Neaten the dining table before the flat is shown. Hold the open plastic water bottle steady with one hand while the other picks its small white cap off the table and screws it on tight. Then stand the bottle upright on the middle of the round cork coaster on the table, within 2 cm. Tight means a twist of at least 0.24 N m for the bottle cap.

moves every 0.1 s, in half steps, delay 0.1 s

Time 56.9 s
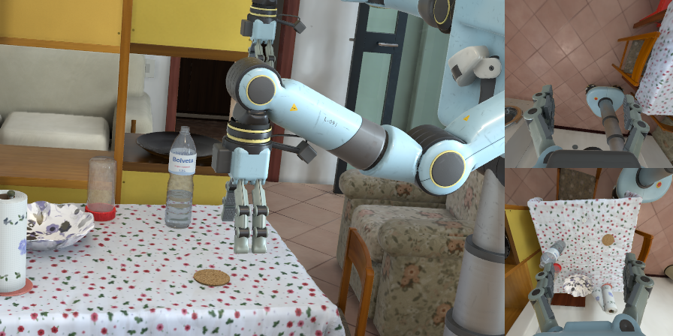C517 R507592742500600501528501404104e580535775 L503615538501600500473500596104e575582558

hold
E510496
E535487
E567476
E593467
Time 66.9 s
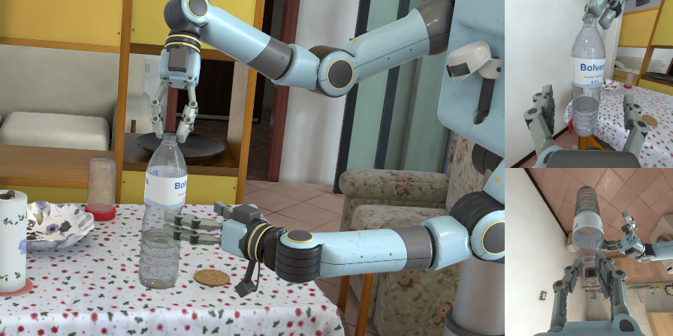C517 R470592598498585447600500497023e540570658 L483625586422500563563500578104e603611570

R502494501500500500500
hold
L499502502
L491506506
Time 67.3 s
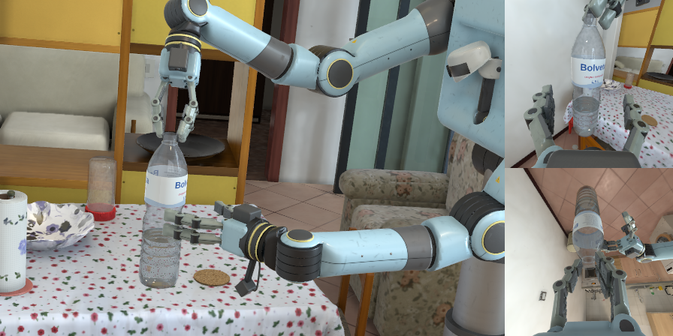C517 R470591598498585447600500497023e540569658 L483625586422500563563500578104e603611570

L480508511
L468512519
L462510527
L459508532
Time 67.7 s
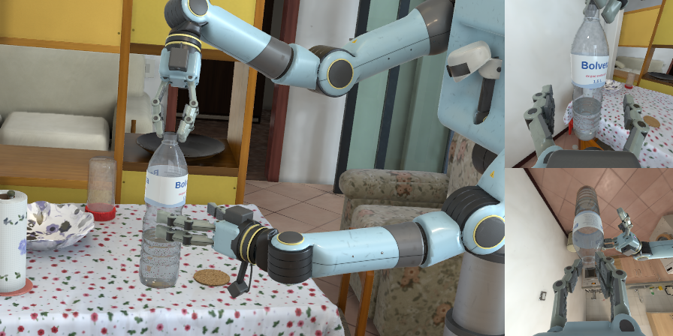C517 R470591598498585447600500497023e540569658 L479627588422500563563500578104e598608570

L463504531
L470500527
L480498520500498500460
L489498511500498500460
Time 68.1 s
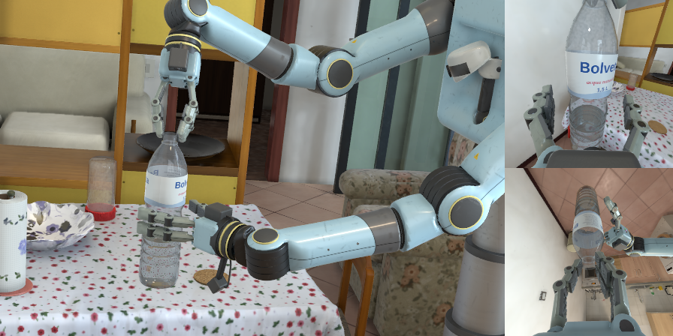C517 R470591598498585447600500497023e540569658 L471629594422500563563500578104e589602572

L495500505500500500460
L499498502500500500462
hold
hold
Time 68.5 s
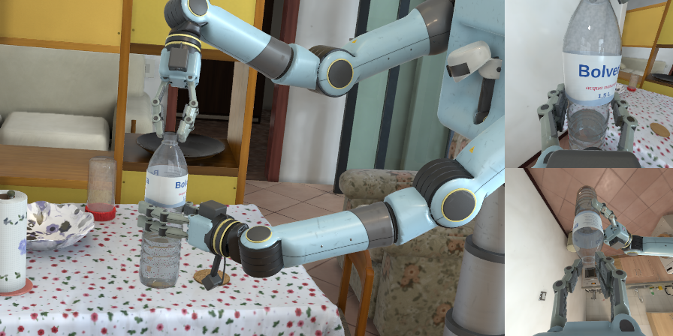C517 R470591598498585447600500497023e540569658 L469629596422499563563500578066e586600573

hold
R500498500500500500534
L502498499498500501500
hold
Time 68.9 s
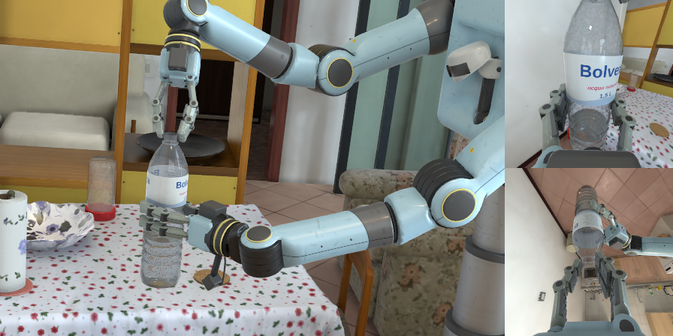C517 R470591598499585447600500497026e540569658 L469629596422500563563499578064e586600573

L500494500
hold
hold
R502500499 L500496500500500500490
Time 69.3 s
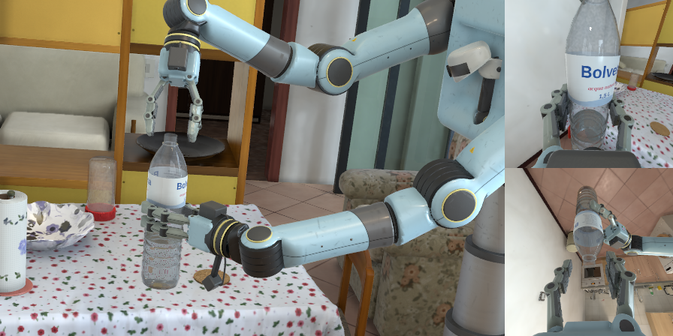C517 R470591598499585447600500497058e540569658 L469629596422500563563500578060e586600573

hold
R502496501
R502490506 L502496501
R502482514
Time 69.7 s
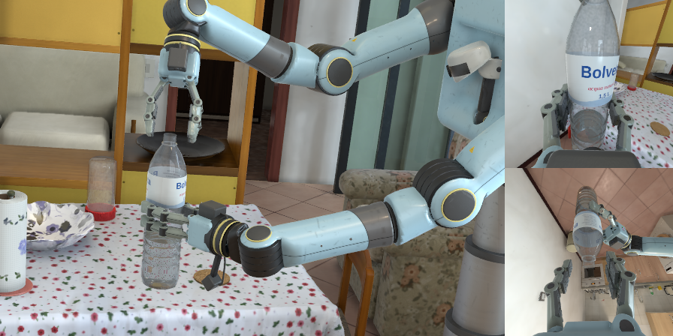C517 R470591598499585447600500497058e540569658 L469629596422500563563500578059e586600573

R502476522
R503480536501496502500
R504490553501492504500
R506508571502490506500
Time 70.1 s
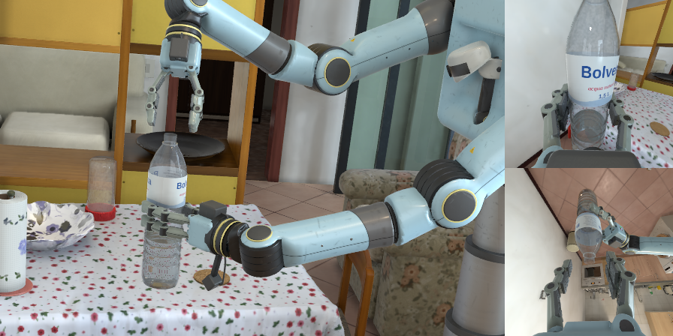C517 R470587602499585447600500498058e539569660 L469629596422500563563500578058e586600573

R508530585502486506500
R514550591504482507500
R517564597504480509500
R522570598506480509500 L497498505498500501500
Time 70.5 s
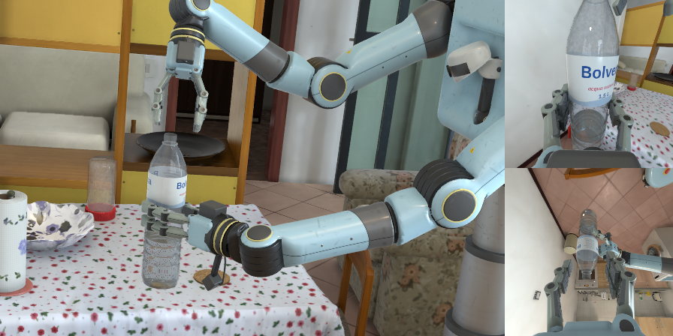C517 R471593619499586449600505508058e540579669 L469629596422500563563500578058e586600573

R526574599508478506500 L495496512497500503504
R528574598508478506500 L489496520493500504500
R528574596508478508500 L484496525491500504500
R528574596508480508500 L483496529489500505500
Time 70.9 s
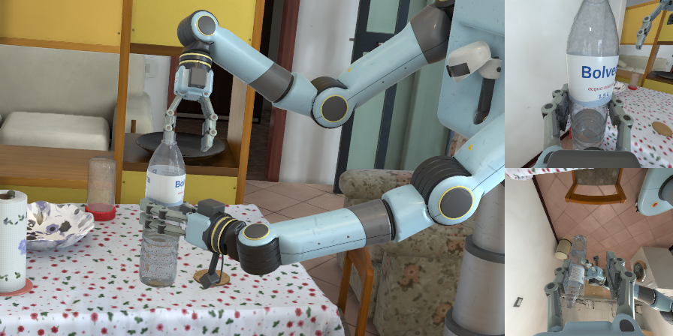C517 R476608639502588453597510523058e546592684 L467629598422501563563503578057e585598573

R529574596508480506500 L483496529489500505500
R532572597510478506500 L486496524489500505500
R532570597512478505500 L490496517492500502500
R534570598512478505500 L496498509496500501500
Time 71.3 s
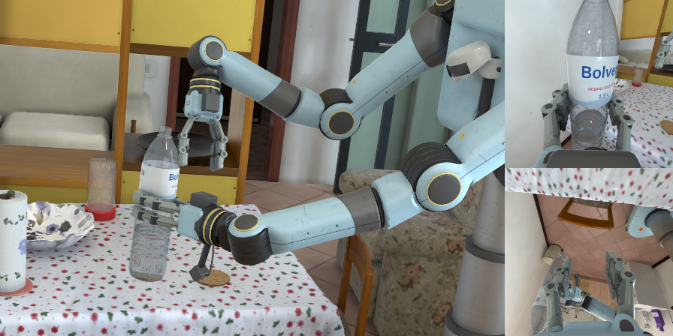C517 R482624660504591459591513538058e553600699 L464628604422503563562512577057e580594576

R534568598512478505500
R534566598512478505500
R535566600512478505500 L502496499
R537566600512478505500
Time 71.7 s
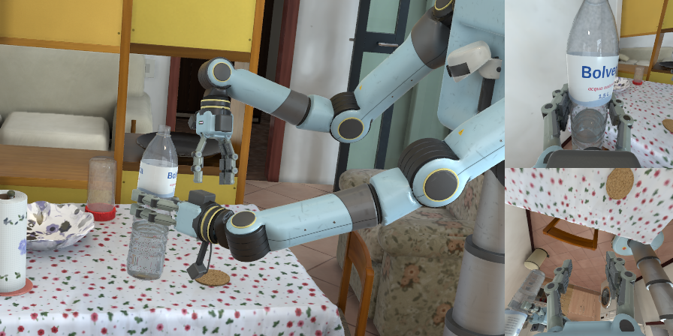C517 R489639680506594467583513554058e562604713 L463629605422504563562513577057e579593576

R539566599512478505500
R536566598512478507500
R536566598512478507500
R536564598512480507500
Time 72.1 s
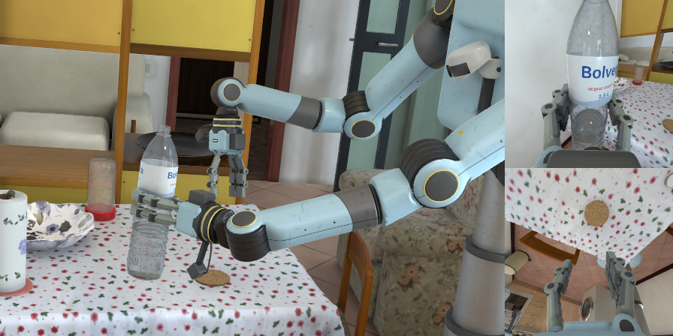C517 R496653701507597476573511568058e571605727 L463628605422504563562513577057e580593576

R539566599512480507500
R539566599512478507500
R536566598512478507500
R536564598512480507500
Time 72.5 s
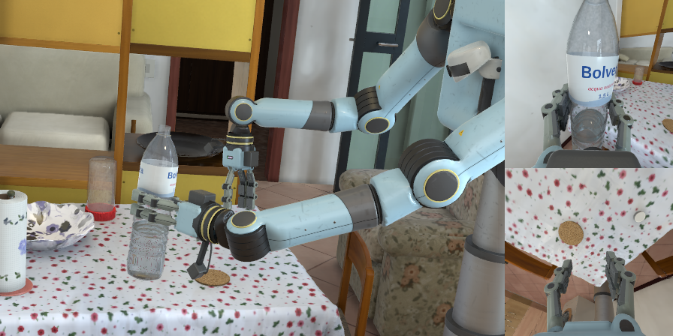C517 R504668722505599486561508579058e580604738 L463628605422504563562513577057e580593576

R538562597512480507500
R536554590512480507500
R533546578512484505500
R527534561509488504500
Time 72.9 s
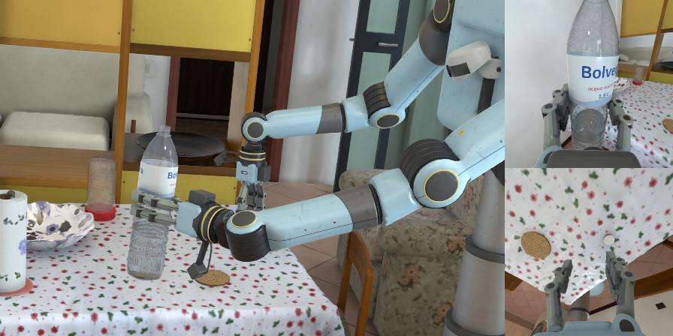C517 R511681742502600494547504588058e587601745 L463628605422504563562513577057e580593576

R520522542507490504500
R513512526505494503500
R506504513
R501500504
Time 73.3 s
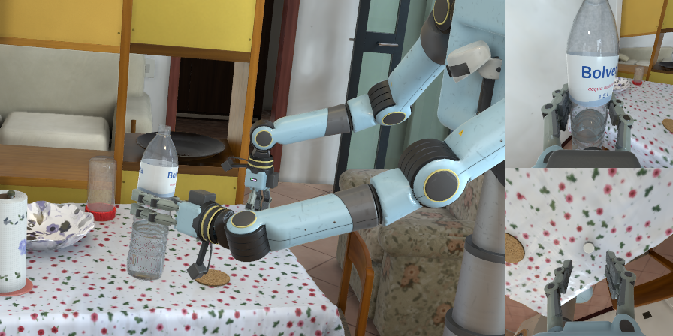C517 R515686752500600499541501591058e590600748 L463628605422504563562513577057e580593576

hold
hold
hold
hold
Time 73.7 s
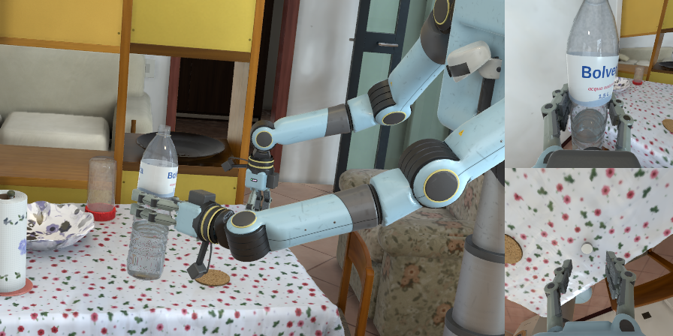C517 R515687753500600500541500591058e590600748 L463628605422504563562513577057e580593576

hold
R501500498
hold
hold
